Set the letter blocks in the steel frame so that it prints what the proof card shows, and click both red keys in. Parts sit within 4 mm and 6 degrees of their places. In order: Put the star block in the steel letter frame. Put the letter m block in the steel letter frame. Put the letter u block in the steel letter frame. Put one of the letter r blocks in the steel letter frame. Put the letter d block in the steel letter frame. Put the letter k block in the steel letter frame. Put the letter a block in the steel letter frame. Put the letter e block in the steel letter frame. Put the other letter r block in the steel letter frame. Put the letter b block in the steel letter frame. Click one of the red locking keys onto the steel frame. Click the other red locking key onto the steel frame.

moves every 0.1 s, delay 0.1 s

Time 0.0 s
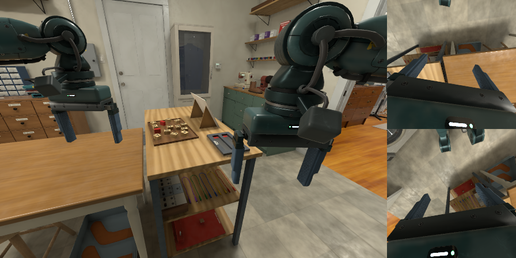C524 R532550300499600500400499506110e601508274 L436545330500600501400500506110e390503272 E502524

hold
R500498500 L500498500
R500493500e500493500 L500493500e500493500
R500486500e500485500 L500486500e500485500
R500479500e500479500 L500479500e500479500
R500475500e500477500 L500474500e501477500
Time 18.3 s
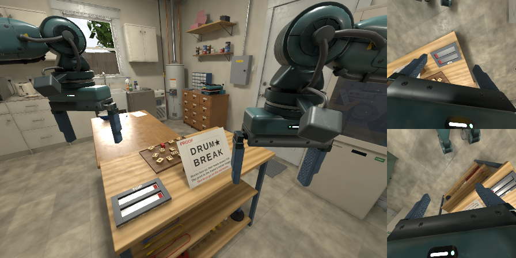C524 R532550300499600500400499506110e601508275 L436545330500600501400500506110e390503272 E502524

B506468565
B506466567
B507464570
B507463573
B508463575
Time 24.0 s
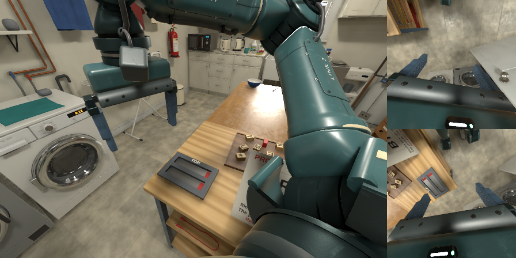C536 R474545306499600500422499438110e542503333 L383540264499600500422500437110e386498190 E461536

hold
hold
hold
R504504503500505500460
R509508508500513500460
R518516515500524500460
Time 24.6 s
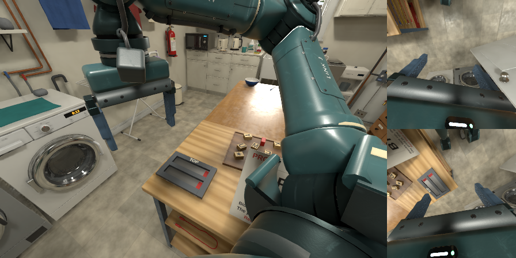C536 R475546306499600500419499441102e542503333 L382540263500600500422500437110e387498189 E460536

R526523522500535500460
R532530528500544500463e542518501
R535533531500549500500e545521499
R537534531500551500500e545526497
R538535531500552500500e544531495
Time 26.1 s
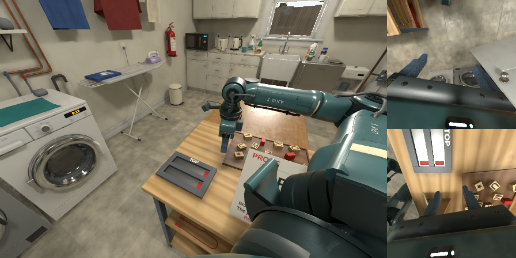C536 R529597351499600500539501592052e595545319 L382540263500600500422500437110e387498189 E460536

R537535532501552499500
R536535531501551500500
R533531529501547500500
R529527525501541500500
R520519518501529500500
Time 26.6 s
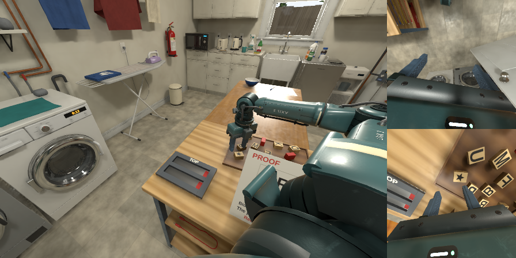C536 R547613365500600500594500534052e599549314 L382540263499600500422500437110e387498189 E460536

R513512511501518500500
R506505506500508500500
R501502502500503500500
R499500500
hold
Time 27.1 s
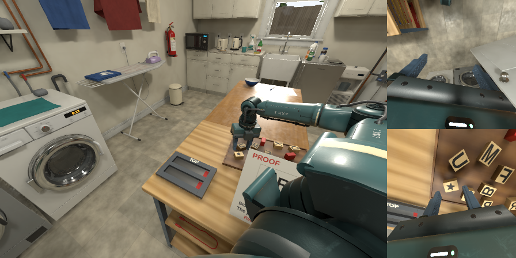C536 R553619371500600500600500503052e599548315 L382540263499600500422500437110e387498189 E460536

hold
hold
R499504500500499500500
R499509500
R500517500
R500521500
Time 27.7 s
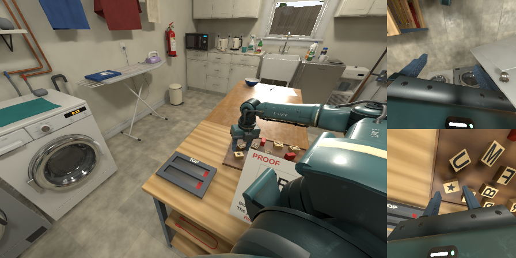C536 R553622371500600500600500504052e599548315 L382540263499600500422500437110e387498189 E460536

R500519499
R500513499
R499507500
hold
R500500500
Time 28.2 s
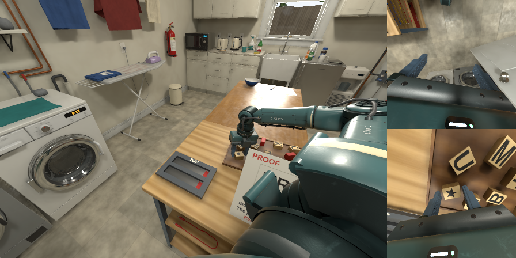C536 R553629370500600500600500504052e597547317 L382540263499600500422500437110e387498189 E460536

R501500500500500500460
R500500500500500500460
R500500500500500500460
R500500500500500500460
hold
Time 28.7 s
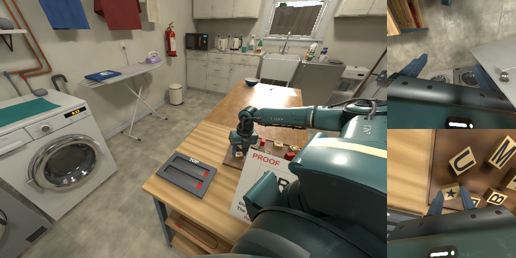C536 R553629370500600500600500504039e597547317 L382540263499600500422500437110e387498189 E460536

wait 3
R500493500
R499486500
R494477499500498500500
R486474498500494500500
R468479497500487500500
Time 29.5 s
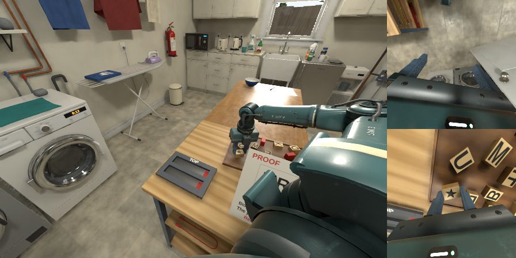C536 R552624370500600500600500505039e598547316 L382540263499600500422500437110e387498189 E460536

R450487495500480500500
R437494494499476500500
R432498493499473500500
R430501493500473500500
R429501493500472501500
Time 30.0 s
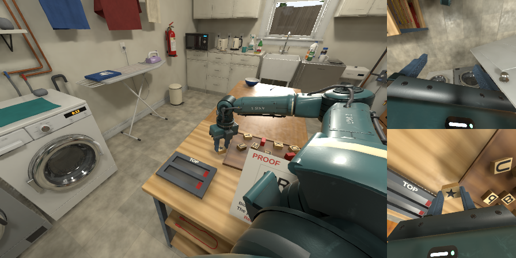C536 R526617368501600500592500539039e586542329 L382540263499600500422500437110e387498189 E460536

R430500493500472501500
R432500492500473501500
R438502493500476501500
R448504494500480501500
R465506497500486500500
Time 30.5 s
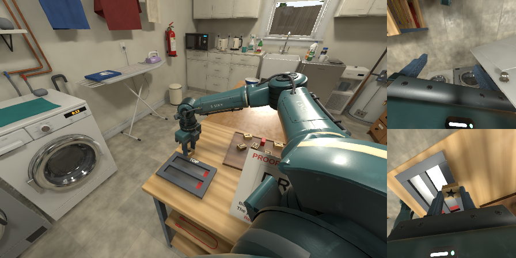C536 R491618365500600500563500578039e557539342 L382540263499600500422500437110e387498189 E460536

R479508498500492500500
R491507499500496501500
R497505500
hold
hold
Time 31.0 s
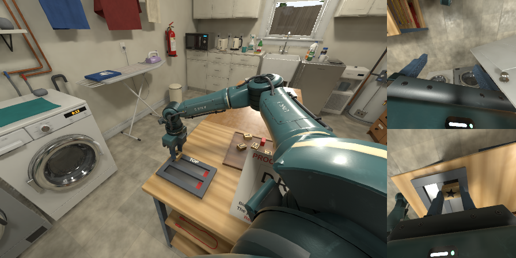C536 R480621364500600500551500586039e547541344 L382540263499600500422500437110e387498189 E460536

hold
R500503500
R500506501
R501510501
R501512501
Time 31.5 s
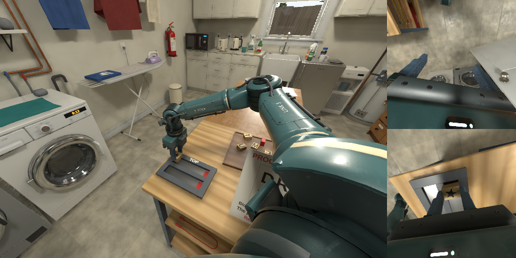C536 R480623365500600500551500586039e547542345 L382540263499600500422500437110e387498189 E460536

R500512500e494503501
R499511500e493502501
R498508500
R498506501
hold
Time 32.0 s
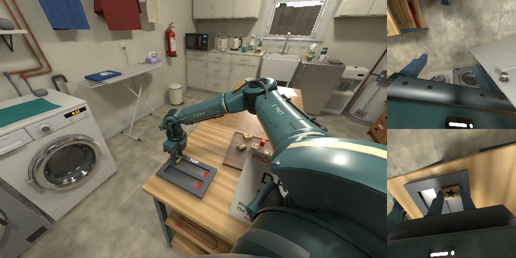C536 R480628365500600500551500586039e545544345 L382541263499600500422500437110e387498189 E460536

R499503501500500500500
hold
hold
R499502501500500500513
hold
hold
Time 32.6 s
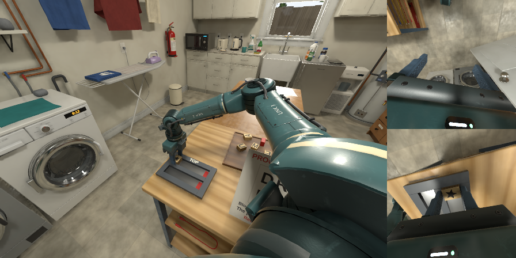C536 R479629365500600501551499586045e544544345 L382541263499600500422500437110e387498189 E460536

hold
R500496500
R500490500
R504484501
R512481503
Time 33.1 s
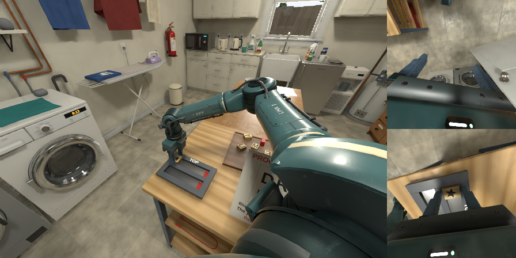C536 R479626365500600500551500586052e545543345 L382540263499600500422500437110e387498189 E460536

R526484506499501500500
R543489510499502500500
R556495512500503500500
R564498514500503500500
R566499515500503500500
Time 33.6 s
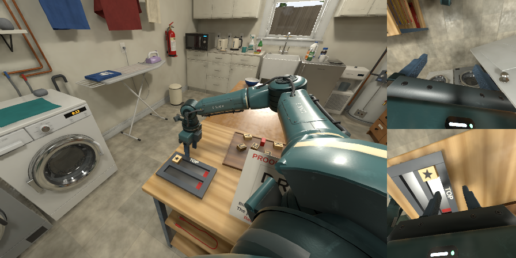C536 R499620369500600500554500584052e561541341 L382540263500600500422500437110e387498189 E460536

R567500515500503499500
R566500515500503499500
R566500515500503499500
R566499515500503500500
R567500515500503500500
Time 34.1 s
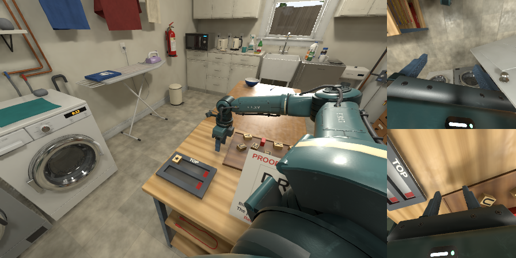C536 R534620376500600500558500581052e585544329 L382540263500600500422500437110e387498189 E460536

R567500515500503500500
R566500515500503499500
R561500513
R554502512500502499500e509505488
R541504509e505504493
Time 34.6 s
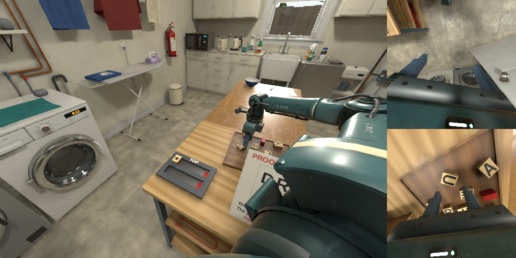C536 R568620383500600500562500579052e596546318 L382540263499600500422500437110e387498189 E460536

R525506506500501500500e501502497
R512505503e499500499
Re499500500
hold
hold
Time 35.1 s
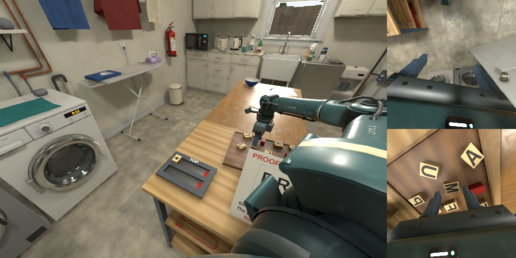C536 R578622385500600500563500578052e598547316 L382540263499600500422500437110e387498189 E460536

R500500500
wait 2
R500503500500501500500
R500507500
R500513500
R501516501
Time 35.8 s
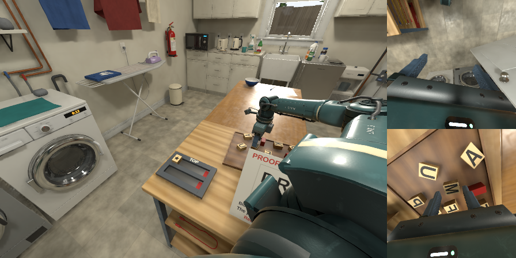C536 R578624385500600500564500577052e597546317 L382540263499600500422500437110e387498189 E460536

R501514501
R500509500500501500500
R500505500
hold
R500500500
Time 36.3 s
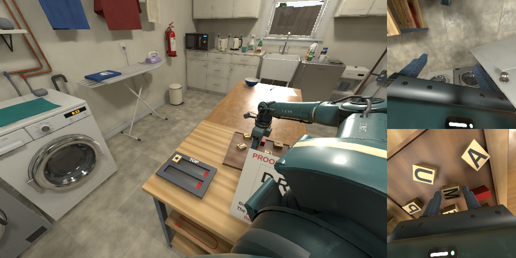C536 R578629385500600500564500577052e596546319 L382540263499600500422500437110e387498189 E460536

R500499500500500500460
R500500500500500500460
R500500500500500500460
R500501500500500500460
R500500500500500500490
R500500500500500500490
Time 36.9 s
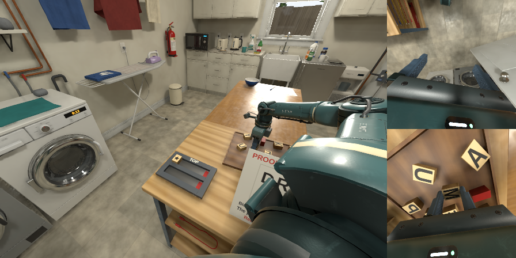C536 R578629385500600500564500577039e596546319 L382540263499600500422500437110e387498189 E460536

R500500500500500500490
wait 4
R500494500
R499487500
R496479499
R489475497500499500500
R474479492
R458486488500498500500
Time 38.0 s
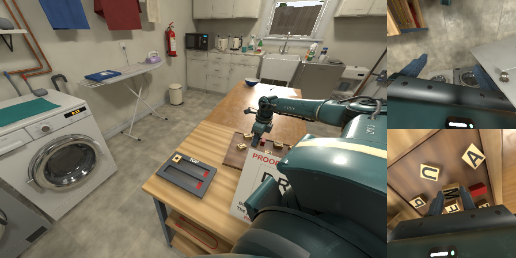C536 R576621385500600500564500577039e598546317 L382540263499600500422500437110e387498189 E460536

R445494484500497500500
R438498482500496500500
R435500481500496500500
R436500482500497500500
R436501482499497501500e474492524 Le500500500
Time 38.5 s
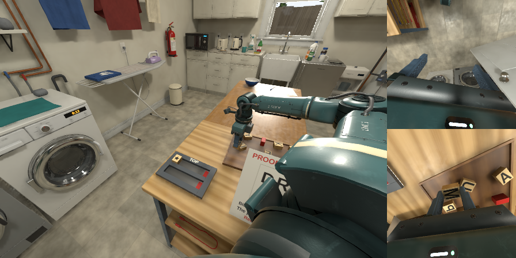C536 R548618377501600501560499580039e594545321 L382540263499600500422500437110e387498189 E460536

R435501481499497501500e469490526
R436499482500497501500e465490525
R437501481500497500500
R436500482500497500500
R439501482500497500500
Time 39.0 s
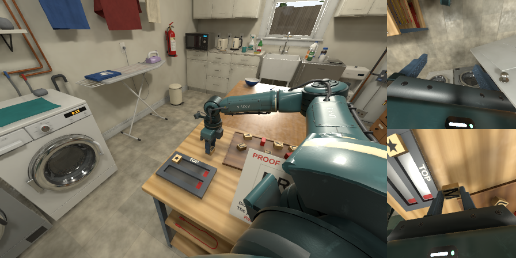C536 R514618368500600500555500583039e576541335 L382540263499600500422500437110e387498189 E460536

R446502484500497501500
R456505487500497501500
R470507491e474498507
R483507495
R493506498
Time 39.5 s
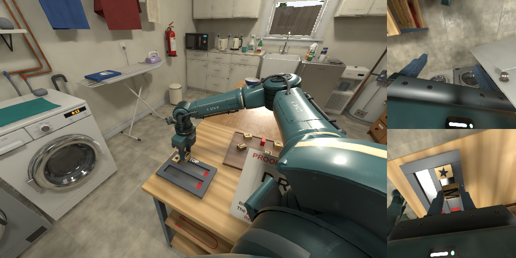C536 R489619361500600500551500586039e556539343 L382540263499600500422500437110e387498189 E460536

R498505499
hold
hold
hold
R500504501
R499510501500499500500
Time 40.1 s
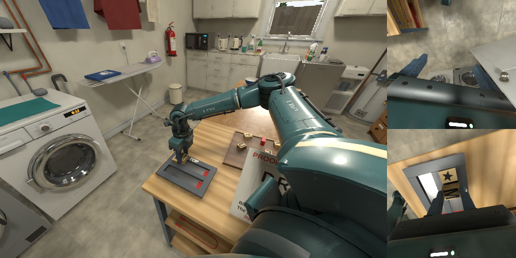C536 R487621361500600500551500586039e554539343 L382539263499600500422500437110e387498189 E460536

R499514501
R500514500
R499511500
R497508501
hold
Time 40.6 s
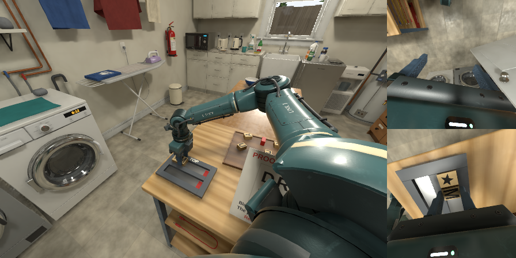C536 R486627361500600500550500586039e552542344 L382539263499600500422500437110e387498189 E460536

R499503501
hold
hold
R500503501500500500513
R500502501
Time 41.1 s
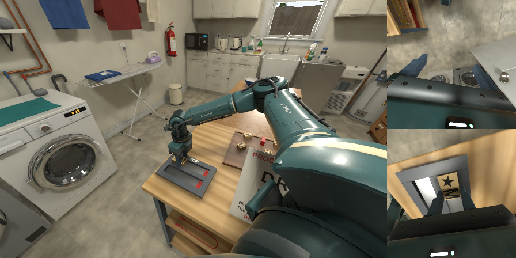C536 R486627361500600500550500586040e551542344 L382539263499600500422500437110e387498189 E460536

hold
hold
R500496500
R500491500
R503486501500501500500
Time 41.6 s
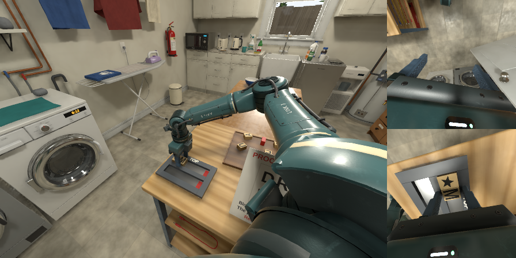C536 R486627361500600500550500586052e551542344 L382539263499600500422500437110e387498189 E460536

R509482503500502500500
R521483507500505500500
R535487512500509500500
R548494517500512500500
R557497520500514500500e542499484
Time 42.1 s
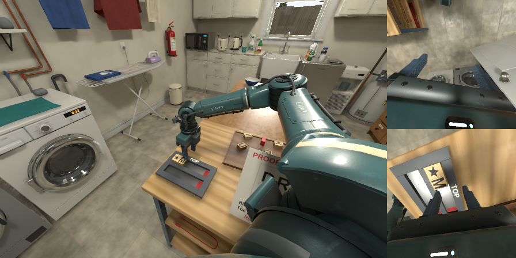C536 R497619365500600500559500581052e561540342 L382539263500600500422500437110e387498189 E460536

R560500521500515500500
R560500521500516500500
R562501521500516499500
R561499520500515499500
R561499521500515499500
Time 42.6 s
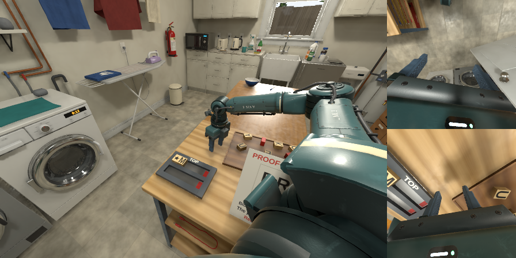C536 R528620375500600500578500562052e582542331 L382540263499600500422500437110e387498189 E460536

R561500521500515500500
R556501519500514500500
R547502516500512499500
R535504512500509499500
R521506507501505500500
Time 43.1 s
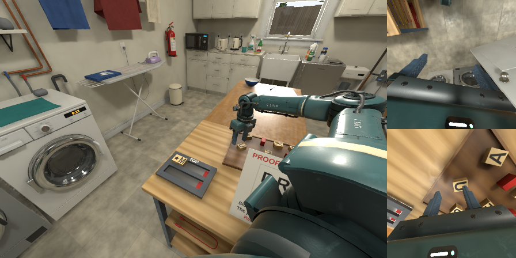C536 R555620383500600500590500543052e592545323 L382540263499600500422500437110e387498189 E460536

R511505504501502500500
hold
hold
hold
hold
hold
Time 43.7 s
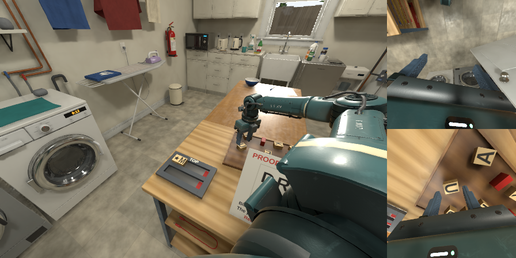C536 R561622385500600500592500538052e593545322 L382540263499600500422500437110e387498189 E460536

R499501500
hold
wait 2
R499503500
R499507500
R500512499
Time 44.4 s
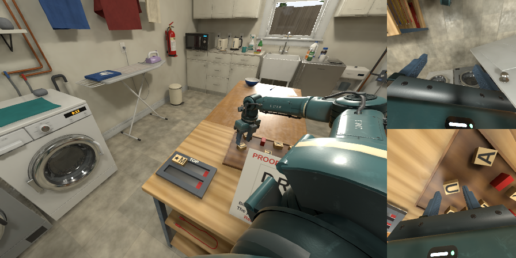C536 R561622385500600500592500538052e593545322 L382540263499600500422500437110e387498189 E460536

R501516499500501500500
R500514500
R500510500
hold
hold
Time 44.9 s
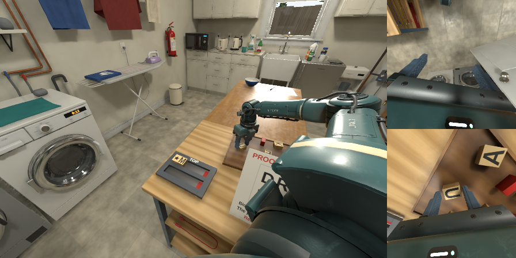C536 R560629385500600500593500537052e591546323 L382540263499600500422500437110e387498189 E460536

hold
R500500500500500500460
R500501500500500500460
R500501500500500500460
R500500500500500500460
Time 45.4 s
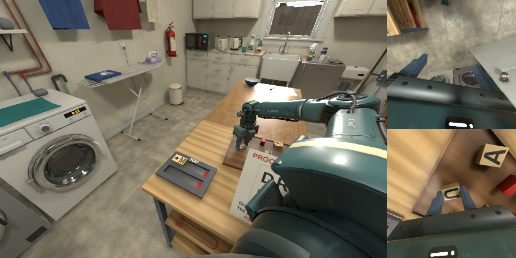C536 R560629385500600500593500537040e591546324 L382540263499600500422500437110e387498189 E460536

hold
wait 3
R500493500
R499485500
R494477498500498500500
R487475495500496500500
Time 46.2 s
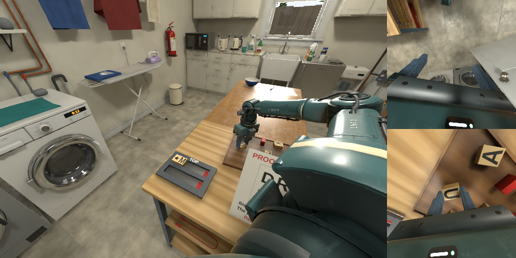C536 R560626385500600500593500537039e592546323 L382540263499600500422500437110e387498189 E460536

R471480487500492500500
R454487480499487500500
R442494475499484500500
R438499472499483500500e481493517 Le500499500
R436501471500482500500e476491520
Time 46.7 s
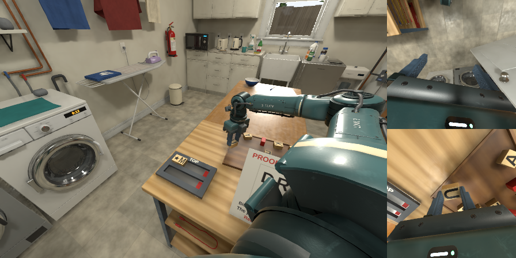C536 R546618379500600500586500551039e591545324 L382540263499600500422500437110e387498189 E460536

R435500471500481500500e469491523
R436501471499482500500e464494524
R437501472499483501500e460494523
R443502475500484501500e460494520
R452504478500486501500
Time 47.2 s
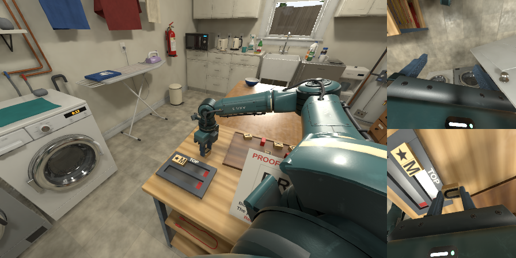C536 R509618364501600500563500577039e574541336 L382540263499600500422500437110e387498189 E460536

R467506485500491501500
R481507491500495501500
R492507497
R497505499500499500500
hold
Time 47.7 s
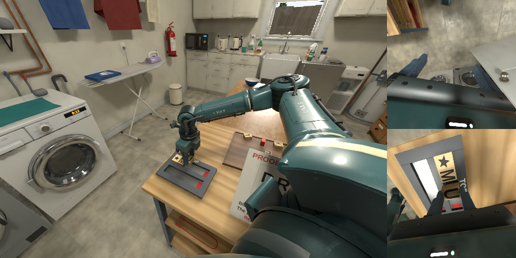C536 R493621357500600500551500586039e561540341 L382540263499600500422500437110e387498189 E460536

hold
hold
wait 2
R501500501
hold
hold
